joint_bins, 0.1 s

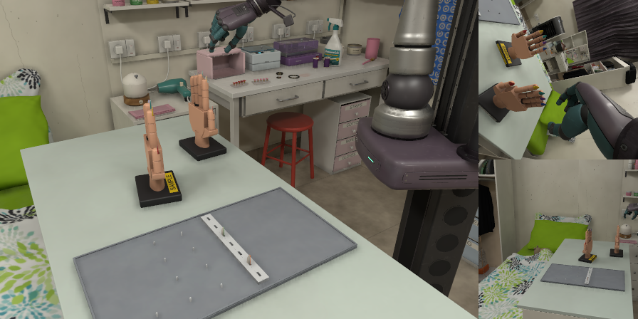R joints 92 9 62 106 -131 -34 67, 521 -197 298, 44 -34 -83, 78 61 16, 25, tips 15 19 124, 16 74 125, 7 44 74, -10 40 66, -21 39 60. Torso joints 618. Base. Camera 503 921 528, -3 -89 -46, -100 3 0

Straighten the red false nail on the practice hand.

done
